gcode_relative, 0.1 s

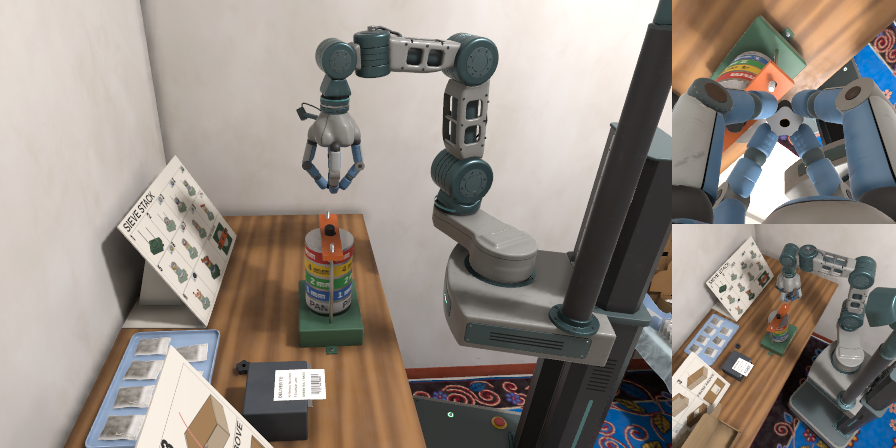R 446 13 1118, 0 0 -100, -97 -24 0, 23, tips 0 -21 156, 22 0 157, 0 21 157, -20 0 157. Base. Camera 264 956 1529, 16 -87 -47, -98 -19 2

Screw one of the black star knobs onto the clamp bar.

G91 G1 X0.9 Y1.5 Z-1.8 A0.0 B0.2 C0.3 S8.3
